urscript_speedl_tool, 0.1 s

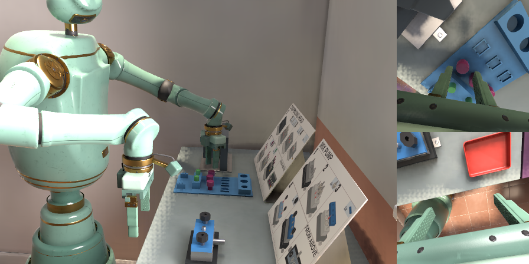R -125 450 824, 0 100 0, -8 0 -100, 110. L 63 552 1449, -1 100 0, 51 0 -86, 38. Base. Camera 1404, 1 28 96, 100 -2 0

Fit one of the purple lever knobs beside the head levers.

speedl(in_tool([0.000, 0.000, 0.000, 0.00, 0.00, 0.00]), a=5) # right
rq_move(0) # right
speedl(in_tool([-0.002, -0.004, 0.096, -0.04, 0.10, 0.04]), a=5) # left
rq_move(166) # left
set_base([0.000, 0.000, 0.00])
